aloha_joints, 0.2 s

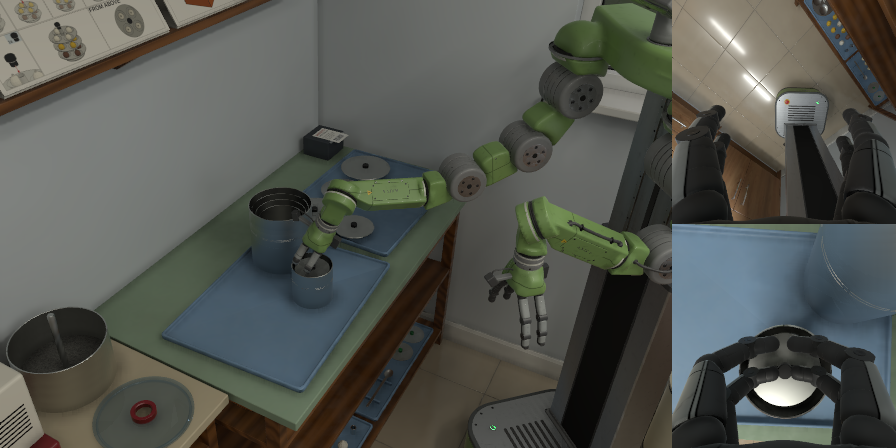R joints 2 33 22 39 138 89 -79, 716 -286 119, 31 -27 -91, -61 -79 3, 7, tips 19 -12 131, 18 11 130, -18 14 132, -18 -13 131. L joints -8 -57 94 81 109 160 -153, 356 158 228, 0 0 -100, 0 -100 0, 126, tips 18 74 147, 18 -74 147, -18 -74 147, -18 74 147. Torso joints 791. Base. Camera 1014 1064 1177, -23 -80 -56, -96 27 1
[-0.141, -1.001, 1.640, 1.408, 1.903, 2.801, -2.669, 1.00, 0.018, 0.074, 0.147, 0.018, -0.074, 0.147, -0.018, -0.074, 0.147, -0.018, 0.074, 0.147, 0.037, 0.572, 0.380, 0.682, 2.416, 1.548, -1.387, 0.05, 0.019, -0.012, 0.131, 0.018, 0.011, 0.130, -0.018, 0.014, 0.132, -0.018, -0.013, 0.131, 0.791, 0.000, 0.000, 0.000]

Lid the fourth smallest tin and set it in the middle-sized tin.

[-0.141, -1.002, 1.639, 1.410, 1.903, 2.800, -2.669, 1.00, 0.018, 0.074, 0.147, 0.018, -0.074, 0.147, -0.018, -0.074, 0.147, -0.018, 0.074, 0.147, 0.037, 0.573, 0.374, 0.679, 2.419, 1.540, -1.382, 0.06, 0.019, -0.012, 0.131, 0.018, 0.012, 0.131, -0.018, -0.014, 0.109, -0.018, 0.014, 0.109, 0.791, 0.000, 0.000, 0.000]
